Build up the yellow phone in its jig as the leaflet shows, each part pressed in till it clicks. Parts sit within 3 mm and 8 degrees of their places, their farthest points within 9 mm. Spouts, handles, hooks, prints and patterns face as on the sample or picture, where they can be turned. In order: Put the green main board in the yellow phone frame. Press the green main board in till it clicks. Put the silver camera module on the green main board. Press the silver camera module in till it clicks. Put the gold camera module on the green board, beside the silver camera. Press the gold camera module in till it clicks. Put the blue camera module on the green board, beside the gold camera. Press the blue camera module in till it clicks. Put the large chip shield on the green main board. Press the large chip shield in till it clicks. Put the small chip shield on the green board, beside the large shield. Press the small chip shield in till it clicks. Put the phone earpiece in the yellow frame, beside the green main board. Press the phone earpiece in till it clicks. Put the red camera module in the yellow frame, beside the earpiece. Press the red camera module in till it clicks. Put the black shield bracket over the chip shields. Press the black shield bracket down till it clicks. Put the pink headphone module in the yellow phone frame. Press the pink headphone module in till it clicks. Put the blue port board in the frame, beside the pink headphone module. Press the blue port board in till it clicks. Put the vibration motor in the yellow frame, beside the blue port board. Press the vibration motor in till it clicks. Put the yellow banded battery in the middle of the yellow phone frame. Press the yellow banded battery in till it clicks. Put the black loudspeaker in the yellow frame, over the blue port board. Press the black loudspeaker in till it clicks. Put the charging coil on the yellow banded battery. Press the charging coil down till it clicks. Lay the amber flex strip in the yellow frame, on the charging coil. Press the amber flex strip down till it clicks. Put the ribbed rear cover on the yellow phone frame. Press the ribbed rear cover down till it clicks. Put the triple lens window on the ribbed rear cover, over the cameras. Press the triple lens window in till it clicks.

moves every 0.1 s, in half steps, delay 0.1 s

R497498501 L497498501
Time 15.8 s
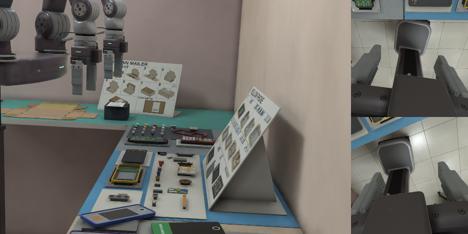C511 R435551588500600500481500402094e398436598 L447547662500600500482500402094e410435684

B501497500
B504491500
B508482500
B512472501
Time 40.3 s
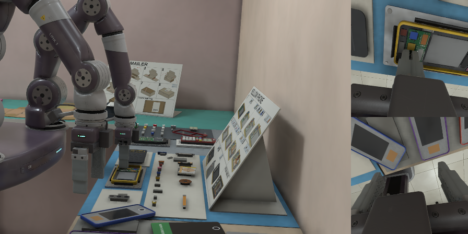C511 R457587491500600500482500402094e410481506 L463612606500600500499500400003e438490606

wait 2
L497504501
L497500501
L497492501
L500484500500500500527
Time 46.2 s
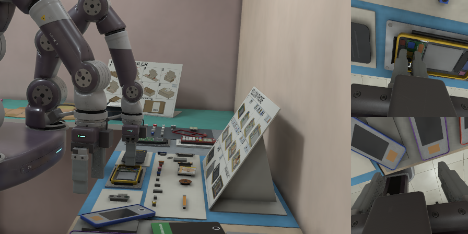C511 R457587491500600500482500402094e409481506 L469610606499600500499500400011e438489606

L500512500
L498506499
L497502501501500498504
hold
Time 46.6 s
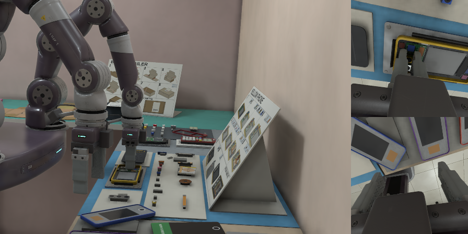C511 R457587491500600500482500402094e409481506 L469612606500600500499500400011e440491606

hold
hold
hold
L498498499
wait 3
L500494500
L498488499
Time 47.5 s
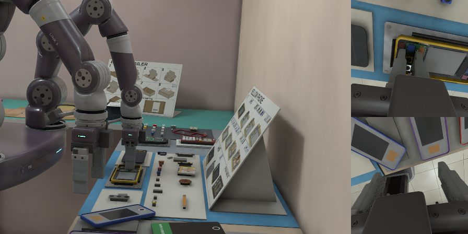C511 R457587491500600500482500402094e409481506 L469612606500600500499500400015e440491605

L497488501
L496492500500500500491
L493498501
L493500501
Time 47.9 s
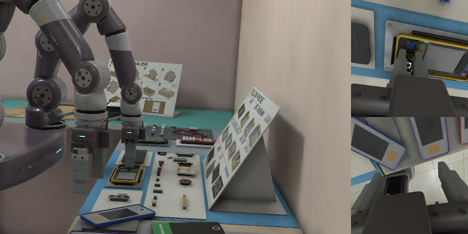C511 R457587491500600500482500402094e410481506 L468610606500600500499500400003e439490606

L496502500
L498504499
L498506499
L497508501
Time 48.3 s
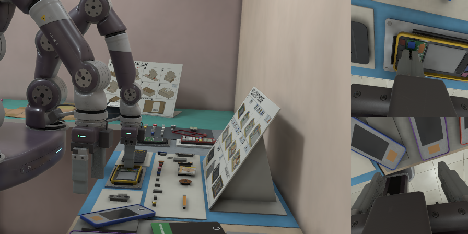C511 R457587491500600500482500402094e409481506 L468611606500600500499500400003e439490605

L497508501
L497510501
hold
hold
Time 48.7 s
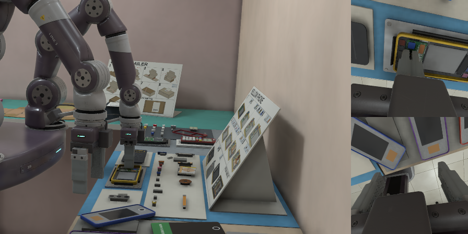C511 R457587491500600500482500402094e410481506 L468612606500600500499500400003e440491606

L497506501
L497500501
L497492501
L500484500500500500527
L513478494
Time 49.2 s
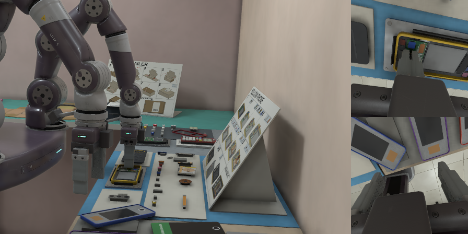C511 R457587491500600500482500402094e409481506 L468611606500600500499500400005e439490606

L530476490
L556480484500502500500
L578486477
L584496473500502500500
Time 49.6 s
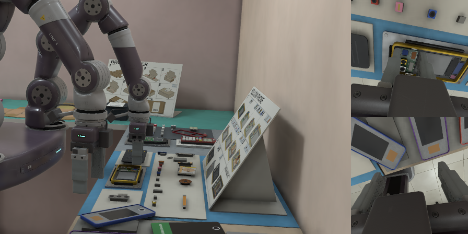C511 R457587491500600500482500402094e409481506 L476607603500600501498501400030e439490604

L577504475
L557512482
L535516488
L517510496
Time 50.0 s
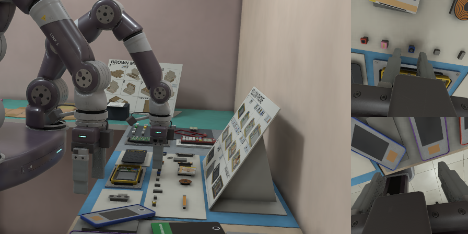C511 R457587491500600500482500402094e409481506 L491608599499600501498501400030e449495602

hold
hold
L498500499
L498500499500500500489
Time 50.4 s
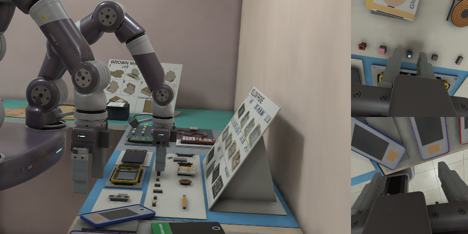C511 R457587491500600500482500402094e409481506 L493609599500600501498501400030e451496601

L498506499
L497512501500498500500
L497514501
L497512501
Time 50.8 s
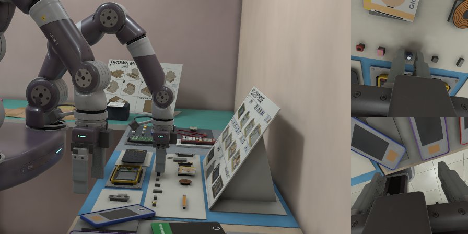C511 R457587491500600500482500402094e409481506 L493611599499600501498501400019e452497601

L498506499
hold
hold
L497498501500500500490
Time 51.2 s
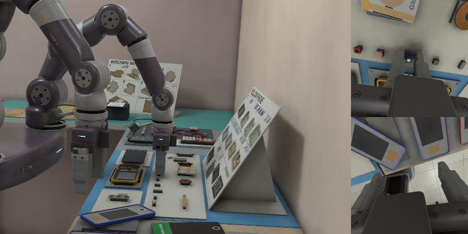C511 R457587491500600500482500402094e409481506 L493612598500600501499501400019e453498601

hold
hold
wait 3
L500494500
L500490500
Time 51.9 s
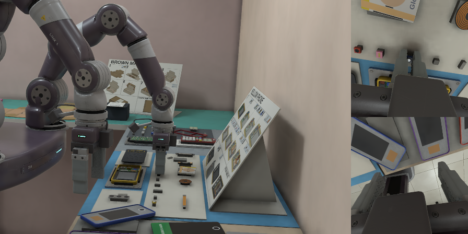C511 R457587491500600500482500402094e409481506 L492612598499600501499501400011e453498601

L498486499
L496482500
L487480506500500496500
L474480511499500493500
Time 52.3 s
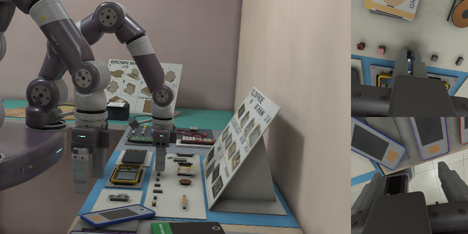C511 R457587491500600500482500402094e409481506 L492609599500600501499501400011e451497601

L454482518500500489500
L439486523501500487500
L434494525500500485500
L438500525500500485500
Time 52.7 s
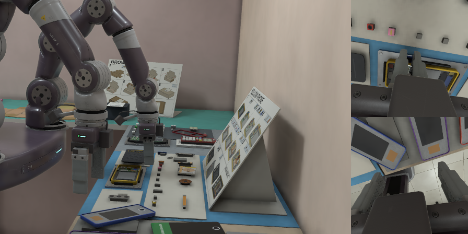C511 R457587491500600500482500402094e409481506 L482606602509600500499500400011e442491603

L454508518500500489500
L470512512
L484508507501500498500
hold
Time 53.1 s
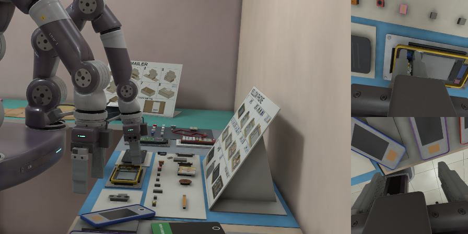C511 R457587491500600500482500402094e410481506 L474608606515599500499500400011e435489605

hold
hold
L498506499
L498514499
L500516500
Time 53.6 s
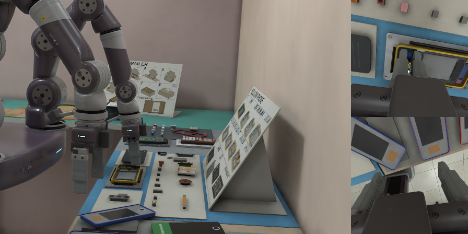C511 R457587491500600500482500402094e409481506 L473609606516599500499500400011e435489606

L500512500
hold
L497500501500500500504
hold
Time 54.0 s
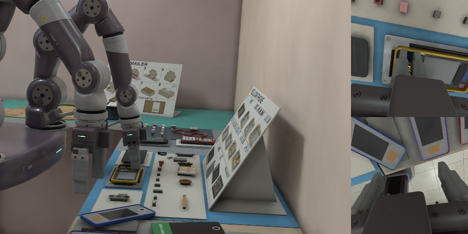C511 R457587491500600500482500402094e409481506 L474612606516599500499500400011e438491605

L498500499
hold
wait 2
L499494502
L497488501499500502500
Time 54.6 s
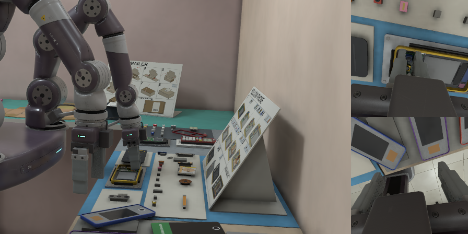C511 R457587491500600500482500402094e409481506 L473612606515599500499500400015e438491605

L496488500500500506500
L494494500501500513485
L494500500501500520500
L494502500500500522500
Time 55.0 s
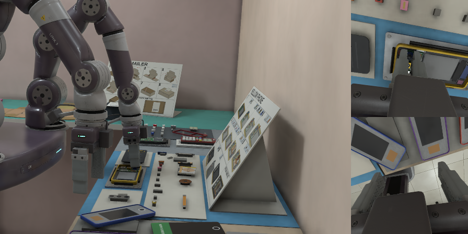C511 R457587491500600500482500402094e409481506 L473610606511599500498500400000e438490605

L494504500500500515500
L497504501
L497506501
L497508501
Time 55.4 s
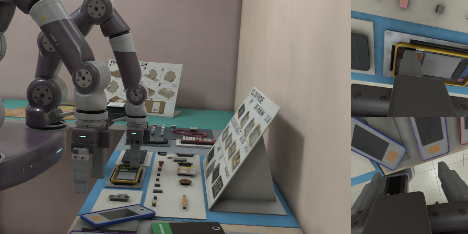C511 R457587491500600500482500402094e409481506 L472611606500600501499501400000e441491605

L498508499
L498510499
hold
hold
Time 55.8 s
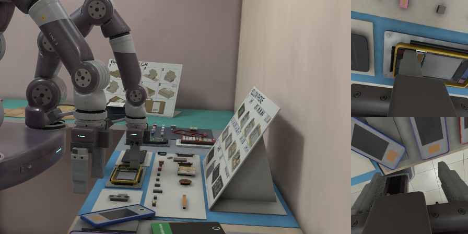C511 R457587491500600500482500402094e410481506 L472612606500600501499501400000e442492605

L497506501
L497500501
L498492499
L499484497500500500530
L496476488
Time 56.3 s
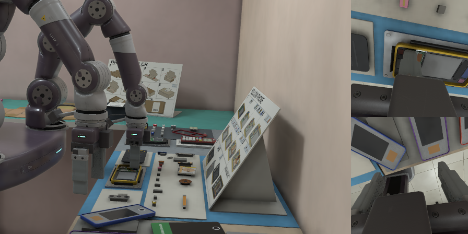C511 R457587491500600500482500402094e409481506 L472611606500600501499501400000e441492605

L496474473500498500500
L496474451
L495476431500496500500
L494482413497496501500
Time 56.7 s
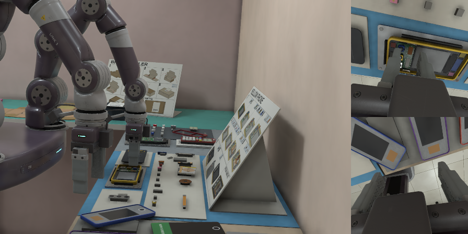C511 R457587491500600500482500402094e409481506 L472606600500600501499501400030e437489602

L494486403497496501500
L493490400497494501500
L491496399498494499500
L491502397498496499500
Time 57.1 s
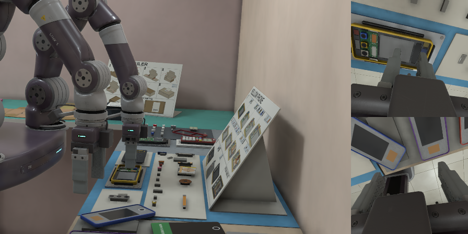C511 R457587491500600500482500402094e409481506 L471603581500600501503501400030e435488593

L493508400497496501500
L493514411497496501500
L494518424497496501500
L496520447
